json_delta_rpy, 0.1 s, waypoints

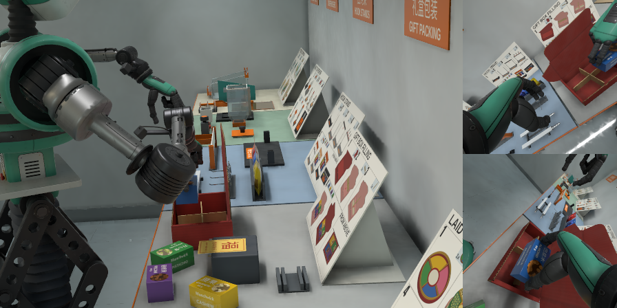R 369 16 175, 7 -4 -100, 38 92 -1, 89, tips 15 -6 125, 23 98 126, 6 98 125, -10 43 56, -22 42 51. L 417 281 293, -1 0 -100, -87 50 0, 45, tips 15 -17 125, 24 -77 126, 7 -77 126, -10 -41 66, -21 -39 59. Base. Camera -198 -1546 697, 40 88 -26, 90 -43 -6

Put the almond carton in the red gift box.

{"right": {"position": {"x": 37.6, "y": 79.4, "z": -32.3}, "rotation": {"roll": 0.7, "pitch": -0.2, "yaw": 1.1}, "grip": 0.77, "thumb": {"thumb_x": -0.3, "thumb_y": 10.8, "thumb_z": 1.4}, "index": {"index_x": 0.2, "index_y": -4.5, "index_z": 1.0}, "middle": {"middle_x": -0.1, "middle_y": -4.4, "middle_z": 0.0}, "ring": {"ring_x": -0.1, "ring_y": 0.2, "ring_z": -0.2}, "little": {"little_x": 1.0, "little_y": -1.3, "little_z": 1.2}}, "left": {"position": {"x": 0.0, "y": 0.2, "z": -0.3}, "rotation": {"roll": -0.1, "pitch": 0.0, "yaw": 0.0}, "thumb": {"thumb_x": 0.1, "thumb_y": 0.2, "thumb_z": 0.0}, "index": {"index_x": 0.0, "index_y": 0.9, "index_z": 0.0}, "ring": {"ring_x": 0.0, "ring_y": 0.3, "ring_z": -0.3}, "little": {"little_x": 0.2, "little_y": 0.0, "little_z": 0.1}}, "base": {"forward": 0.3, "left": -0.2, "turn_left": 0.0}}
